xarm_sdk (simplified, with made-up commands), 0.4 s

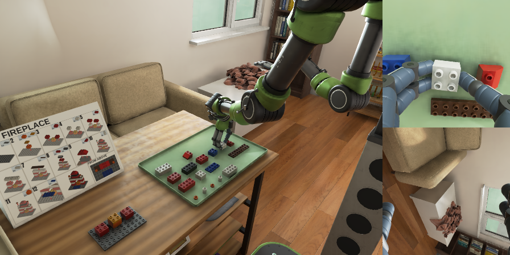R 538 -411 269, 83 -23 -50, 51 -4 86, 126, tips 0 -75 146, 12 74 147, -12 74 147. L 499 -68 34, 0 0 -100, -1 -100 0, 25, tips 0 21 144, 12 -22 146, -12 -22 146. Base. Camera -146 858 751, 58 -64 -50, -72 -69 4
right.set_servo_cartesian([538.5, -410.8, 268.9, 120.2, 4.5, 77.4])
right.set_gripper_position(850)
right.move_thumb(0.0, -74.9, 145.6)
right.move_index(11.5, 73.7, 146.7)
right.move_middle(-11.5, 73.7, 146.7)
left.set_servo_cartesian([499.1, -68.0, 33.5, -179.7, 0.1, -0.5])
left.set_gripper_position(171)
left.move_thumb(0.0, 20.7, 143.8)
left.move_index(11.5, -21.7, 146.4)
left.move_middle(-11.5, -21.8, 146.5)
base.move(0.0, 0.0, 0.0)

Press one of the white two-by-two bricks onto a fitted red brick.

right.set_servo_cartesian([538.2, -410.6, 269.2, 120.2, 4.5, 77.4])
right.move_thumb(0.0, -74.8, 145.6)
right.move_index(11.5, 73.6, 146.8)
right.move_middle(-11.5, 73.6, 146.8)
left.set_servo_cartesian([499.0, -67.2, 56.7, -179.7, 0.1, -0.5])
left.set_gripper_position(70)
left.move_thumb(0.0, -2.6, 133.6)
left.move_index(11.5, -0.6, 138.4)
left.move_middle(-11.5, -0.8, 138.5)
base.move(0.1, -0.1, 0.0)
